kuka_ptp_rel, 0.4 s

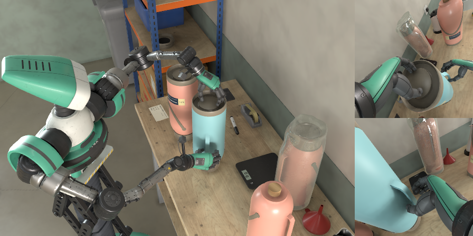R joints 62 -4 -92 70 15 -22 125, 435 327 1094, -15 85 -50, 98 17 1, 45, tips 15 17 124, 21 77 125, 4 77 125, -12 78 122, -27 80 109. L joints 142 96 -117 118 80 -82 27, 403 412 1313, 1 0 -100, -100 -9 -1, 56, tips 15 -11 124, 23 -82 125, 7 -82 125, -10 -40 66, -21 -39 59. Torso joints 452. Camera 890 -788 2393, -35 65 -67, 90 44 -4

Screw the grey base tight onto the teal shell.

R: PTP_REL {A1 -0.34, A2 -0.71, A3 0.05, A4 -0.91, A5 -0.26, A6 0.19, A7 -0.07}
R: GRIP(42.2)
R: SET_thumb({thumb_x -0.2, thumb_y 2.9, thumb_z 0.2})
R: SET_index({index_x 0.0, index_y -3.2, index_z 0.0})
R: SET_middle({middle_x 0.0, middle_y -2.9, middle_z 0.0})
R: SET_ring({ring_x 0.0, ring_y -2.8, ring_z 0.0})
R: SET_little({little_x 0.0, little_y -3.5, little_z 0.0})
L: PTP_REL {A1 0.00, A2 0.05, A3 0.00, A4 -0.04, A5 0.01, A6 0.01, A7 -0.07}
L: GRIP(40.7)
L: SET_thumb({thumb_x -1.3, thumb_y -0.7, thumb_z -0.2})
